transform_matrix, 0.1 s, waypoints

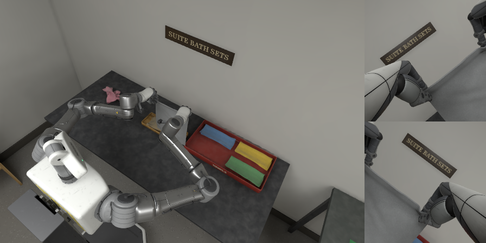R 722 -107 374, 49 7 -87, 86 12 50, 0, tips 17 39 135, 18 56 136, 7 48 68, -11 47 60. L 723 104 376, 50 -8 -86, -85 13 -50, 0, tips 17 -39 135, 18 -56 136, 7 -48 68, -11 -46 60. Base. Camera -84 -562 1433, 55 32 -77, 56 -83 6
right matrix: -0.134 0.859 0.494 0.722 0.991 0.115 0.069 -0.107 0.002 0.499 -0.867 0.374; gripper: 0.000; thumb: 0.017 0.039 0.135; index: 0.018 0.056 0.136; middle: 0.007 0.048 0.068; ring: -0.011 0.047 0.060
left matrix: -0.146 -0.855 0.498 0.723 -0.989 0.125 -0.075 0.104 0.002 -0.504 -0.864 0.376; gripper: 0.000; thumb: 0.017 -0.039 0.135; index: 0.018 -0.056 0.136; middle: 0.007 -0.048 0.068; ring: -0.011 -0.046 0.060
base: 0.000 0.000 0.000

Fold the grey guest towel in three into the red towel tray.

right matrix: -0.134 0.859 0.494 0.722 0.991 0.116 0.068 -0.108 0.001 0.498 -0.867 0.374; thumb: 0.020 0.066 0.125; index: 0.022 0.032 0.125; ring: -0.011 0.046 0.061
left matrix: -0.144 -0.855 0.498 0.722 -0.990 0.123 -0.075 0.103 0.003 -0.504 -0.864 0.375; thumb: 0.020 -0.066 0.125; index: 0.023 -0.032 0.125
base: 0.005 -0.061 -0.003
